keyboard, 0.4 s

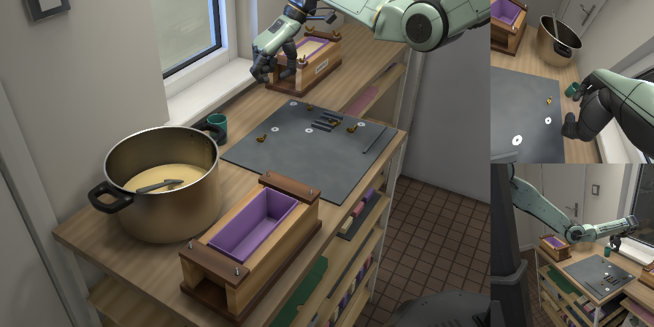R 55 545 1090, 0 100 0, -91 0 -41, 18, tips 22 31 129, 23 82 130, 8 53 90, -14 48 80. Base. Camera 703, -3 60 80, 100 4 0

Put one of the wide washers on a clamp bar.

> d1 f37
